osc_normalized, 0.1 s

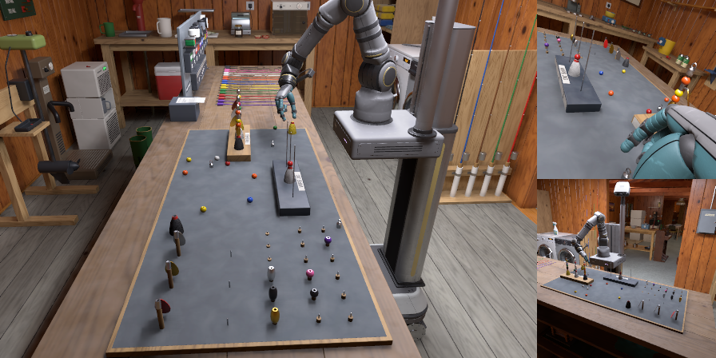R 364 42 110, -24 39 -89, 74 67 9, 25, tips 13 13 105, 13 65 105, 5 36 62. Base. Camera 519 1308 535, -6 -88 -46, -100 7 0

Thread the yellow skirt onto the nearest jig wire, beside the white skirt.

[-0.012, -0.123, -0.047, 0.013, 0.047, -0.042, 0.38, 0.000, 0.000, 0.000, 0.000, 0.000, 0.000, 0.000, 0.000, 0.000, 0.000, 0.000, 0.000]
